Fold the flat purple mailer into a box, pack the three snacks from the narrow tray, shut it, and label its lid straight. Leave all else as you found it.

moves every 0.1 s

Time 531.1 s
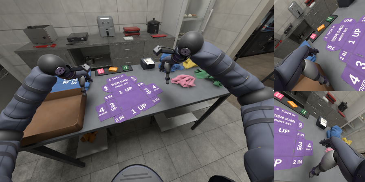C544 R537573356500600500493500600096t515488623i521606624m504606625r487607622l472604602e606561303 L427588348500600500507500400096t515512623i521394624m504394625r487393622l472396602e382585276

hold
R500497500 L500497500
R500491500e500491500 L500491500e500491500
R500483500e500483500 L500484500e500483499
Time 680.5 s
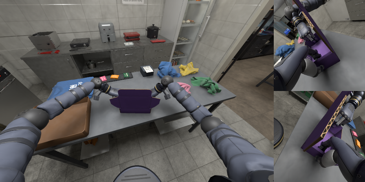C544 R523636356507600502400507498005t516537623i523557625m506557623r490543554l478542550e587603297 L470633356518598501402518499014t515465623i524436625m506436624r490457556l478458551e398582293

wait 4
L499502501
hold
hold
hold
L499501501500500503500
L499502501500500505500
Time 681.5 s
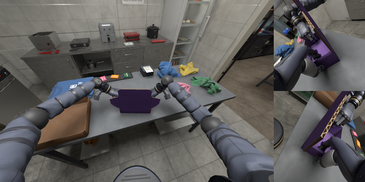C544 R523636356507600502400507498005t516537623i523557625m506557623r490543554l478542550e587603297 L470633356515599501401515499014t515464623i524436625m506436624r490457556l478458551e398582293

L499504501499500509500
L500507501499500512500
L500511501500500511500t501490497i498511497m500509497
L498514501500500509500
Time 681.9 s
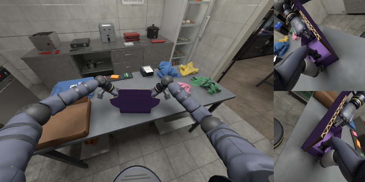C544 R523636357507600502400507498005t516537623i523557625m506558623r490544554l478542550e587603297 L470634357501600501400501499010t515464623i523439624m506438623r490457556l478458551e400579296

L498517501500500507500
L498518501499500506500t501490497i499506498m499504499
L497520501499500505500t502485495m499504500r500500501
L496522501i500504499
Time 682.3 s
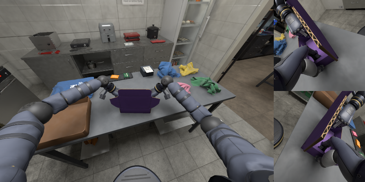C544 R523636357507600502400507499005t516538623i523558625m506558623r490544555l478542550e587603298 L470636357494600503400494499006t516464623i523443623m506442622r490457554l478458551e401578299

hold
Ri499493497 Lm500502499
L495521500496499501500
hold
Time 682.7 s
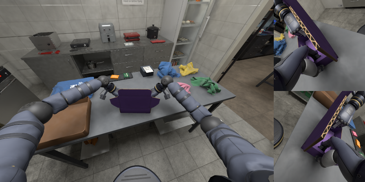C544 R523636357507600502400507499005t516538623i523558625m506558623r490544555l478542550e587603298 L470636358493600503400493500005t516464623i523444623m506443622r490457554l478458551e402578299

hold
hold
hold
hold
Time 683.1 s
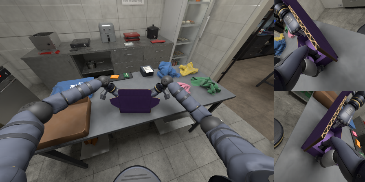C544 R522636357507600502400507499005t516538623i523558625m506558623r490544555l478542550e587603298 L470636358493600503400493500005t516464623i523444623m506443622r490457554l478458551e402578299

hold
L495516500496499499500
L494512500496499498500
Rt503516493 L494505500496499495500e495502496
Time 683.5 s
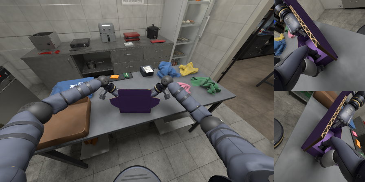C544 R522636357507600502400507498005t516538623i523557625m506558623r490544555l478542550e587603298 L470636357495600503400495500005t516463623i523443624m506442623r490456555l478458551e401578298

L495499501497499493500t501486495
Ri499494498 L495497501497498491500t501485495i499505499m500504499
L496496501498498490500
L497496501i499507498m500506498
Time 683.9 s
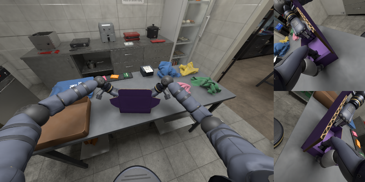C544 R523636356507600502400507498005t516538623i523558625m506558623r490543554l478542550e587603297 L470634356506600501400506500005t515462623i523442625m506441624r490456556l478458551e399579295

Lt502485495i499508497m500507497
hold
hold
Lt502484494
L498501502499499500500i499508497m499507497
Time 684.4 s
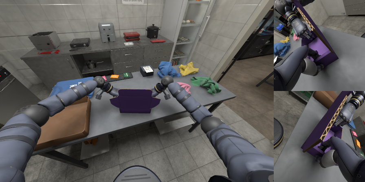C544 R523636356507600502400507498005t516538623i523558625m506558623r490543554l478542550e587603297 L470634356506600501400506500005t515462624i523442625m506442624r490456556l478458551e399579295

Rm499497499 L498503502499499502500
L498505502499499504500
L498508502500499505500
L498511502500499506500
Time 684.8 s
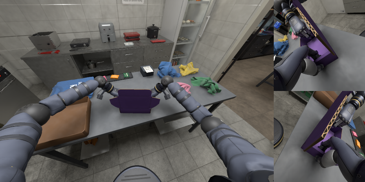C544 R523636357507600502400507498005t516537623i523558625m505558623r490544554l478542550e587603297 L470635357501600501400501499004t516461623i524442625m506442624r490457555l478458551e400578296

L497514501499500506500
L497518501498500505500
L496521501498499504500
L495522501
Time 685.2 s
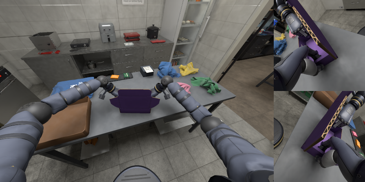C544 R522636357507600502400507498005t516538623i523558625m505558623r490544555l478542550e587603298 L470636357495600502400495499004t516462623i524443624m506442623r490457554l478458551e401578298

hold
L495521501497500502500
hold
hold
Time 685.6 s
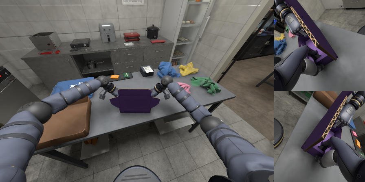C544 R522636357507600502400507498005t516538623i523558625m505558623r490544555l478542550e587603298 L470636357494600503400494499004t516462624i524443624m506442623r490457554l478458551e401577299

R502505500498501502500t501508497i499497499m500498499 L495516502497500500500t500492497i499503499m500503499r500500501
R502502500498502503500t500499500i500499500m500499500 L496511502497501499500t500499500i500501500m500501500
R501499500498502504500t500498500i500501500m500502500 L497505503497501498500t500501500i500498500m500498500
R501497500498502504500t500498500i500503500m500503500 L498501503498500497500t500502500i500497500m500497500
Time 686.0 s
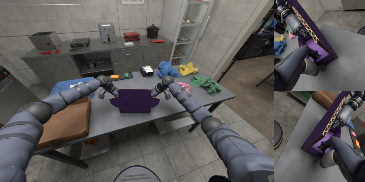C544 R522636356504600501400504499008t516536623i523559625m505558624r490543556l478542550e588603296 L470635357496600502400496501007t516464624i524442625m506442624r490457554l478458551e401578297

R502496501499502503500t500497500i500504500m500504500r500500499 L499499503498500497500t500503500i500496500m500496500
R501496501500501503500t500491501i500509500m500509501r500499502l500499501 L499498502499500497500t500510500i500492501m500492501r500502502l500501501
R500496500500500503500t500485501i500516500m500516501r500499504l501498505 L500497501499500497500t500517500i500486501m500486501r500503504l501502505
R500497499500500503500t499487501i500513500m501512501r500497505l501499504 L500497500t499514500m500488501r500502505l500501503
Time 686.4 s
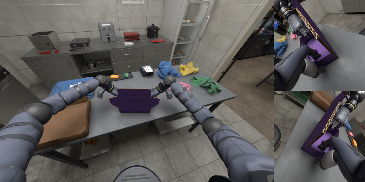C544 R523634356500600500400500501025t516528624i523568625m505568625r490542557l478541552e589603295 L469635357501600500400501501024t516473624i524433625m506433624r490459556l478459552e401578296

R500497500i500507500r500498506l501498504 L500497500500500498500r500501508l501502506
R501497500500500503500t499496500r500500504l501499504 L499497500500500497500i500497500m501497501
R501493500500500504500r500500504l501499504 L499493500500500495500e496499498
R501489499500500505500l500501503 L499488499500500495500r500500502l500500502e494497497
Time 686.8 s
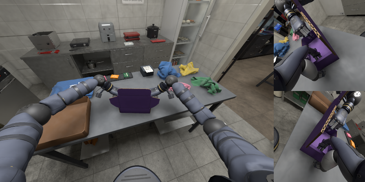C544 R523632356495600500400495501041t515519624i523575625m506575625r490541563l479539557e590604294 L469633357506600500400506501041t515481624i524425625m506425625r490460564l479461558e400578296

R500482499500500505500r500500502l500500502 L500481499500500496500r500500502e494494498
R501475500500500503500r500500502 L499474500500499497500e494491499
R503468501500501501500 L497466502e494487500
R506463502499502499500 L493462503500498501500e493481501
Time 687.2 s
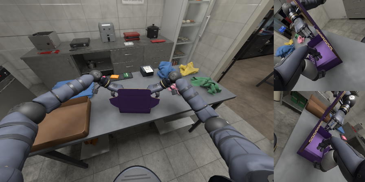C544 R523621356490600501400490502041t515519624i523575625m506575625r490541566l479539559e591601295 L469621357510599500401510501041t515481624i524425625m507425625r490460566l478461559e397575295

R514461505499505497500e510480510 L484460506499494503500e491477500
R522460507500508496500 L477459507499491505500e489475498
R525460504499510495500 L474459504499489505500e485475493
R525459499499512495500 L474460498500487504500
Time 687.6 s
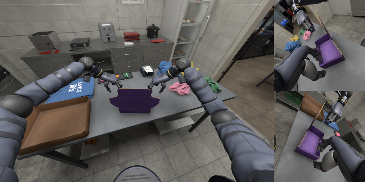C544 R532603358496600500401496513041t515519624i523575625m506575625r490541566l479539559e596591299 L460603359504600500401504488041t515481624i524425625m507425625r490460566l478461559e392564294

R521460489499514496500 L476463486500485503500
R517462479500515498500 L480467476499484502500
R514465470500516499500 L483471469499483501500
R512468466500517499500 L485474466500483501500
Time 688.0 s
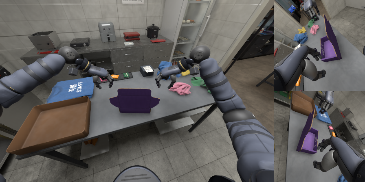C544 R540586350500600500406500535041t515519624i523575625m506575625r490541566l479539559e605585296 L450588350500600500407500464041t515481624i524425625m507425625r490460566l478461559e380556283

R510470464499517500500 L486476465500483500500
R509470464499517500500 L486477466500482500500e478486466
R509469465499517500500 L486477466499482500500e481486467
R509471467499516500500e521474489 L486476465499483499500e483489467
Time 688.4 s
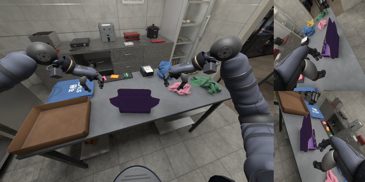C544 R545573334500600500419500558041t515519624i523575625m506575625r490541566l479539559e613579291 L444578335500600500420500441041t515481624i524425625m507425625r490460566l478461559e370551268

R506483480499510500500e516479491 L486476465500483499500
R502495493e506492496 L487478467500484500500
L492487481499490500500
L498496495
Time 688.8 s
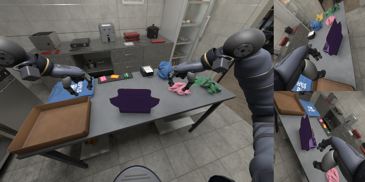C544 R546568329500600500424500566041t515519624i523575625m506575625r490541566l479539559e618574289 L439569322500600501434501424041t515481624i524425625m507425625r490460566l478461559e365548256

hold
hold
L500500500
hold
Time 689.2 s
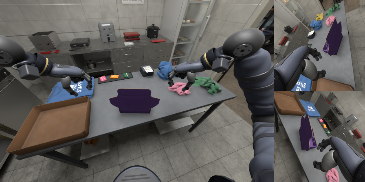C544 R546568329500600499424500565041t515519624i523575625m506575625r490541566l479539559e617574289 L439569322500600500435500424041t515481624i524425625m507425625r490460566l478461559e365547256

R500499499 L499500499
R500498499 L499499499
R500498498
L500499499
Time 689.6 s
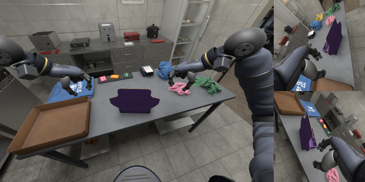C544 R546568328500600499424500565041t515519624i523575625m506575625r490541566l479539559e618573289 L439569321500600500434500425041t515481624i524425625m507425625r490460566l478461559e365547255

hold
hold
hold
B504500499
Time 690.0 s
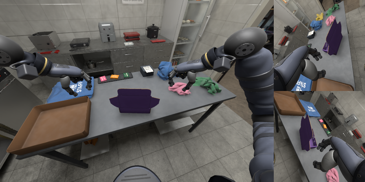C544 R546568328500600500424500565041t515519624i523575625m506575625r490541566l479539559e618573289 L439568321500600500434500425041t515481624i524425625m507425625r490460566l478461559e365547255

B515500495
B530500491
B543499487
B552499485
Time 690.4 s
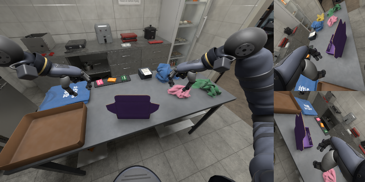C544 R546568328500600500424500565041t515519624i523575625m506575625r490541566l479539559e617573287 L439568321500600500434501424041t515481624i524425625m507425625r490460566l478461559e365547252

B557499484
B557499484
B553499485
B545500488
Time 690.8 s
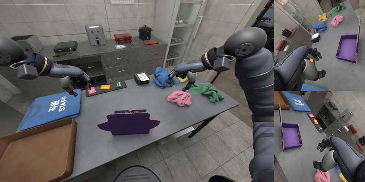C544 R546568328500600499424501565041t515519624i523575625m506575625r490541566l479539559e618573286 L439569321500600500434500425041t515481624i524425625m507425625r490460566l478461559e365547252

B534500491
B520500493
R500498495501500500500 B507500494
B500500486
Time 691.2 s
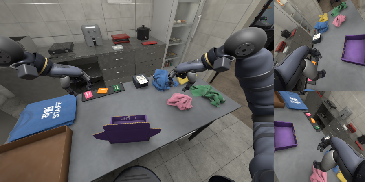C544 R546568328500600499424501565041t515519624i523575625m506575625r490541566l479539559e617573289 L439569321500600500434500425041t515481624i524425625m507425625r490460566l478461559e365547254

B499500471
R502500500 L502500500 B499500454
B500500443
B500500435
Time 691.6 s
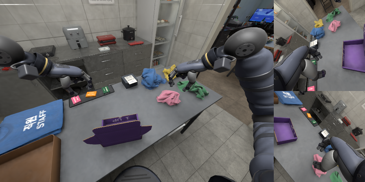C544 R546568328500600500424500565041t515519624i523575625m506575625r490541566l479539559e616573291 L439569321501600500434500425041t515481624i524425625m507425625r490460566l478461559e364547252

L501499500 B500500433
B500500436
R500499498 B500500444
B500500455
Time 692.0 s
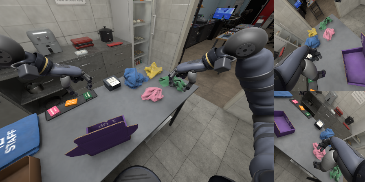C544 R546568328500600500424500565041t515519624i523575625m506575625r490541566l479539559e616573291 L439568322500600500434500425041t515481624i524425625m507425625r490460566l478461559e364547253

B500500469
R498500500 L499500499 B500500486
L498500498
R498499500
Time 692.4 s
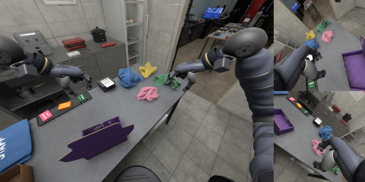C544 R546568328500600500424500565041t515519624i523575625m506575625r490541566l479539559e618574289 L439568321500600500434500425041t515481624i524425625m507425625r490460566l478461559e365547256

hold
hold
hold
hold
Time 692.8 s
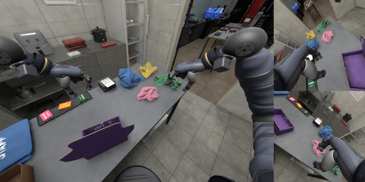C544 R546568328500600500424500565041t515519624i523575625m506575625r490541566l479539559e617573289 L439568321500600500434500425041t515481624i524425625m507425625r490460566l478461559e365547255

hold
L480509502t500503500i500497500m500497500
L462519504500499500500t500511500i500489500m500489500
L455522504500498500500t500517500i500483500m500483500
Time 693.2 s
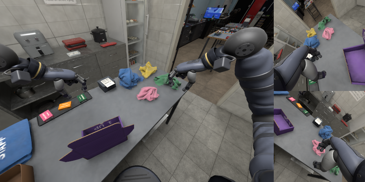C544 R546568328500600500424500565041t515519624i523575625m506575625r490541566l479539559e617573289 L428574322500600500435500424053t515487624i524419626m507419626r490460566l478461559e363550249

L455521505
L456521505500499500500
L457522505
L457521505500499501500
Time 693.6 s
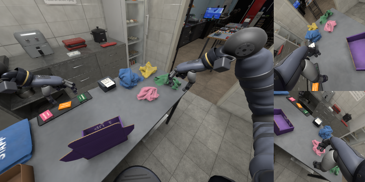C544 R546568328500600500424500565041t515519624i523575625m506575625r490541566l479539559e618573289 L409583325501600500436500423075t515498624i524408625m507408625r490460566l478461559e361552238

L456521505500498501500
L456522505500498500500
L456523505
L457522505500499500500
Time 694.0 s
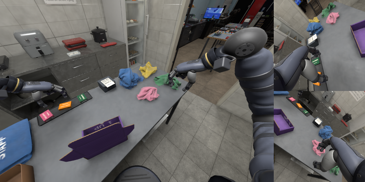C544 R546568328500600500424500565041t515519624i523575625m506575625r490541566l479539559e618573289 L389593327501600500438500421075t515498624i524408625m507408625r490460566l478461559e361553232

L457522505500498501500
L457523505
L457523505500499500500
L458523505500499500500
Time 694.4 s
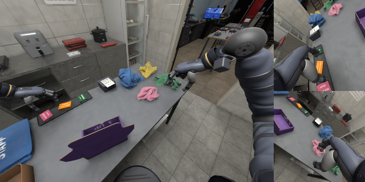C544 R546568328500600500424500565041t515519624i523575625m506575625r490541566l479539559e618573289 L370603329501600500440500420075t515498624i524408625m507408625r490460566l478461559e361554233

L458524505500498501500
L458525505
L458524504e501504516
L459524504500499501500e503505521
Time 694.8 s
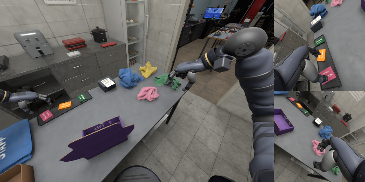C544 R546568328500600500424500565041t515519624i523575625m506575625r490541566l479539559e618573289 L351614331500600500441500419075t515498624i524408625m507408625r490460566l478461559e361556240

L461522505501498501500e504508522
L476515503e503505515
hold
hold
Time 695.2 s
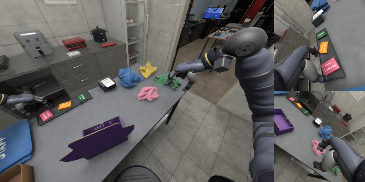C544 R546568328500600500424500565041t515519624i523575625m506575625r490541566l479539559e618573289 L342619332500600500442500418075t515498624i524408625m507408625r490460566l478461559e363558246

hold
hold
hold
hold
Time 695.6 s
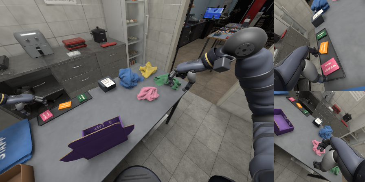C544 R546568328500600500424500565041t515519624i523575625m506575625r490541566l479539559e618573289 L342619332500600501443500418075t515498624i524408625m507408625r490460566l478461559e362558246

L500500501
hold
hold
hold
L501516500
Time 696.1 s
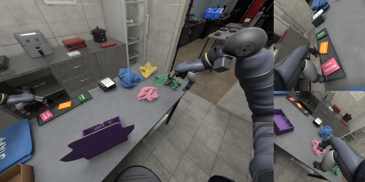C544 R546568328500600500424500565041t515519624i523575625m506575625r490541566l479539559e618573289 L342619332500600501443500418075t515498624i524408625m507408625r490460566l478461559e362558246

L502531500
L502534501
L501529501
L501524500
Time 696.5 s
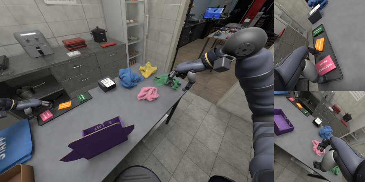C544 R546568328500600500424500565041t515519624i523575625m506575625r490541566l479539559e618573289 L343633333500600500443500418075t515498624i524408625m507408625r490460566l478461559e364563249

L500519499
L500511500
hold
hold
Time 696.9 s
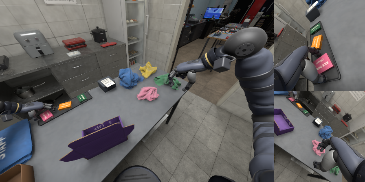C544 R546568328500600500424500565041t515519624i523575625m506575625r490541566l479539559e618573289 L343638333500600501443500418075t515498624i524408625m507408625r490460566l478461559e364565251

hold
hold
hold
L501499499
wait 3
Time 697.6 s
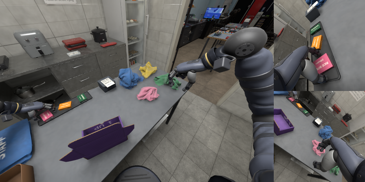C544 R546568328500600500424500565041t515519624i523575625m506575625r490541566l479539559e618573289 L343638332500600501443500418075t515498624i524408625m507408625r490460566l478461559e364565250

Lt500489500i500508500m500508500
Lt500486500i500512500m500512500
Lt500486500i500512500m500512500
Lt500495500i500510500m500511500
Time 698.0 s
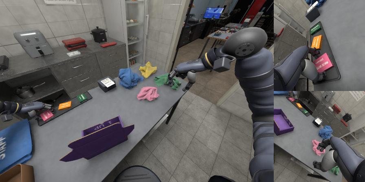C544 R546568328500600500424500565041t515519624i523575625m506575625r490541566l479539559e618573289 L343638332500600501443500418052t515486624i524419626m507419626r490460566l478461559e364565250

Lt500502500i499500500m500502500
Lt500497500i499501500
Lt501490500i499501500m500501499r500500498l501500498
Lt501486499i500505500m499503499r500500497
